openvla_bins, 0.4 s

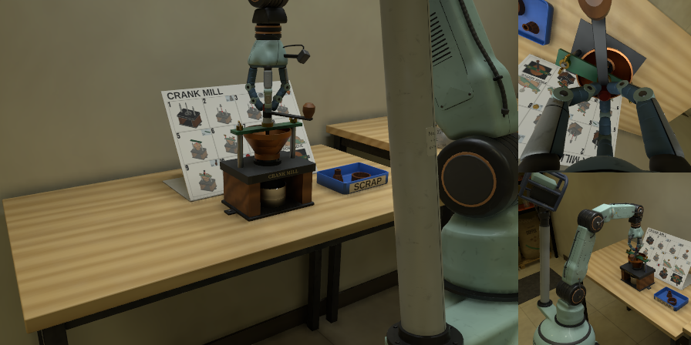R 20 -157 1063, 0 95 32, -88 15 -45, 14, tips 0 -14 146, 12 6 146, -15 9 146. Base. Camera 431, -1 -95 -31

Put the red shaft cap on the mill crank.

128 127 128 128 128 128 32 128 121 131 136 132 131 121 132 131 128 128 128
